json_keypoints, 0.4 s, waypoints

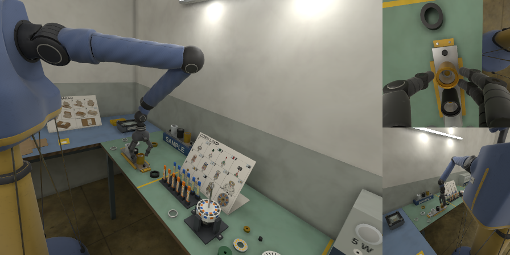R 301 -552 82, 0 0 -100, -42 91 0, 54, tips 0 -39 176, 15 38 178, -15 38 178. Base. Camera -833 -720 730, 93 -12 -36, -9 -99 10
{"arm": {"points": [301.2, -551.3, 202.1, 316.5, -585.3, 82.2, 285.7, -518.0, 82.0], "thumb": [0.0, -38.9, 176.2], "index": [15.2, 37.8, 177.9], "middle": [-15.2, 37.5, 177.8]}, "base": [0.0, 0.0, 0.000]}

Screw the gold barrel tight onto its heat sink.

{"arm": {"points": [302.3, -550.0, 202.3, 336.6, -563.6, 82.3, 267.2, -537.6, 82.3], "thumb": [0.0, -39.0, 176.2], "index": [15.2, 37.7, 177.9], "middle": [-15.2, 37.0, 177.8]}}
